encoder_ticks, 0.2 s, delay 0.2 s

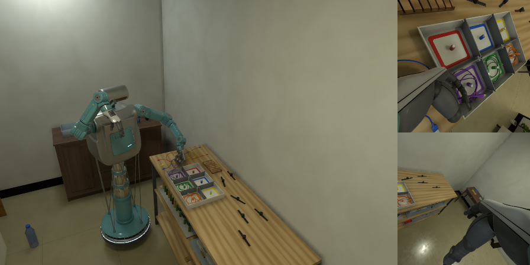R joints 114 32 -50 72 66 -115 30, 505 -257 638, 0 0 -100, 100 0 0, 96, tips 15 -12 123, 21 106 124, 4 106 125. L joints 6 62 -27 94 96 -43 80, 415 303 99, 17 -94 -30, -40 -34 85, 0, tips 18 -38 107, 20 -51 108, 7 -44 65. Torso joints 451. Base. Camera 1847 -1009 1406, -60 66 -46, 73 68 3
3343,2409,1482,2872,2796,740,2394,96,15,-12,123,21,106,124,4,106,125,2115,2757,1737,3119,3139,1560,2954,0,18,-38,107,20,-51,108,7,-44,65,451,0,0,2048

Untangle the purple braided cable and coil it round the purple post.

3343,2409,1482,2872,2796,740,2395,96,15,-12,123,21,106,124,4,106,125,2241,2657,1659,3067,2881,1608,2790,0,19,-43,105,19,-48,106,7,-44,65,451,0,0,2048
